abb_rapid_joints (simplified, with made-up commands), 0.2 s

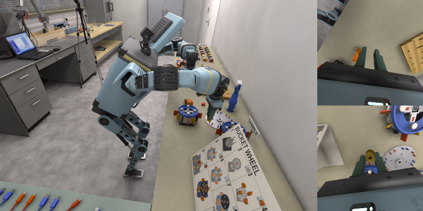R joints -12 132 38 98 119 -75 29, 517 -346 159, -1 0 -100, -7 100 0, 27. L joints 137 28 -95 109 104 -87 17, 451 83 146, 0 0 -100, 90 44 0, 21. Torso joints 357. Base. Camera 227 -1066 708, 0 82 -57, 100 2 3
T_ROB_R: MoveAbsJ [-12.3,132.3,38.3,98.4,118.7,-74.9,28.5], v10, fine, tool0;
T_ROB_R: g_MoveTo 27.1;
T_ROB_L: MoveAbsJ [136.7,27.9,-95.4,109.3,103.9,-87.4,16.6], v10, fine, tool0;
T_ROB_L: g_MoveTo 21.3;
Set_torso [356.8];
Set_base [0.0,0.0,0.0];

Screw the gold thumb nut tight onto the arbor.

T_ROB_R: MoveAbsJ [-13.2,131.3,41.5,101.4,117.1,-75.9,10.8], v100, fine, tool0;
T_ROB_R: g_MoveTo 0.3;
